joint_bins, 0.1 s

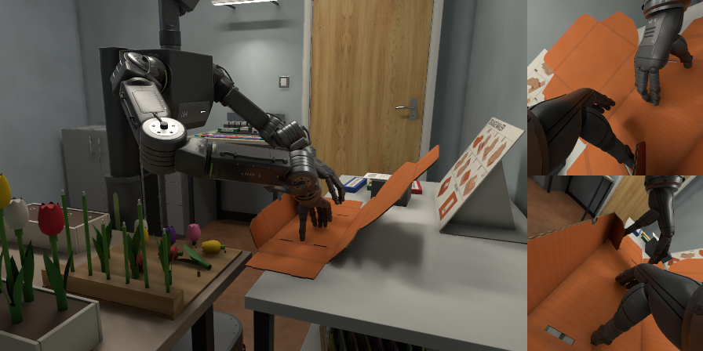R joints 51 42 -63 75 99 -61 -67, 537 -185 63, 1 3 -100, 14 99 4, 81, tips 13 -11 102, 18 89 104, 3 90 105, -11 90 102, -24 88 86. L joints 50 12 -69 91 17 -72 53, 542 -61 109, 8 -3 -100, -95 30 -9, 81, tips 11 10 103, 18 -88 105, 4 -89 106, -10 -90 102, -23 -88 86. Torso joints 729. Base. Camera 722 -1076 413, -32 92 -23, 95 33 0

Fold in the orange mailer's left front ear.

128 128 128 128 128 128 128 231 128 128 128 128 128 128 128 128 128 128 128 128 128 128 128 131 128 123 128 128 126 136 254 128 128 128 128 128 128 128 128 128 128 128 128 128 128 128 128 128 128 128
